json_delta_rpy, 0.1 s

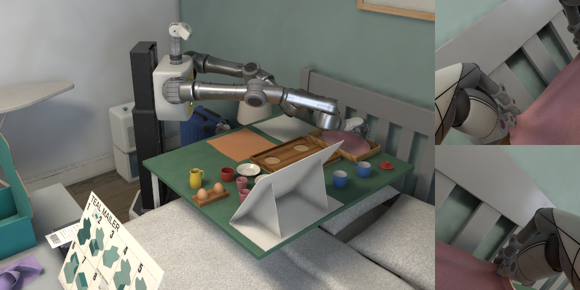R 975 -286 76, 55 16 -82, 78 24 57, 0, tips 18 47 135, 27 54 136, 4 52 135, -11 51 132. L 861 -136 76, 39 12 -91, -87 -26 -41, 0, tips 20 -54 130, 28 -62 136, 5 -59 135, -11 -54 132. Base. Camera 449 -2114 978, -8 88 -47, 100 8 -1

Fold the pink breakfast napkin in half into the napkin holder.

{"right": {"position": {"x": 1.2, "y": 0.7, "z": -0.1}}, "left": {"position": {"x": 1.6, "y": 1.1, "z": -0.7}}}
